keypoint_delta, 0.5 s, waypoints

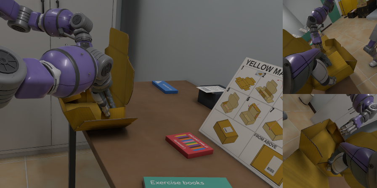R -83 357 893, 37 92 14, -35 0 94, 0, tips 15 39 124, 21 50 126, 5 51 124, -13 51 121. L -203 308 1098, 0 100 0, -35 0 94, 41, tips 16 -21 124, 21 -75 125, 4 -79 124, -12 -84 122. Base. Camera 1172, 3 31 95, 100 -8 0

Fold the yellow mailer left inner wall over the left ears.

R500504500498501499498501499t506538478i497471483m500494497r500497499 L500511498493500517507500482t499510500i500487500m500495502r500501500 B500500500
